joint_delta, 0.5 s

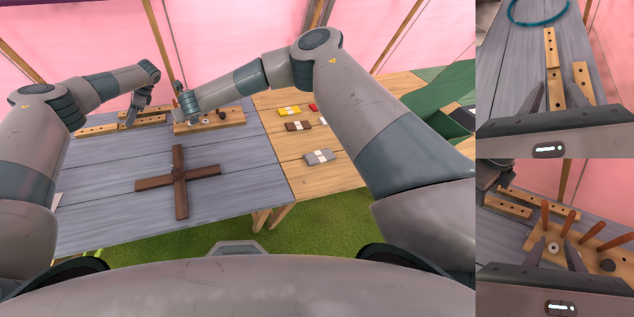R joints 94 -3 -115 87 -132 54 88, 702 193 67, 61 29 -74, 43 -90 0, 48. L joints 82 30 -98 55 -121 103 130, 728 480 43, -15 64 -76, 97 24 0, 58. Torso joints 668. Base. Camera 128 -1 581, 56 -2 -83, -4 -100 0

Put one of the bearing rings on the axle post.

R480495487488476492513500 L481490498478494479501500 T501
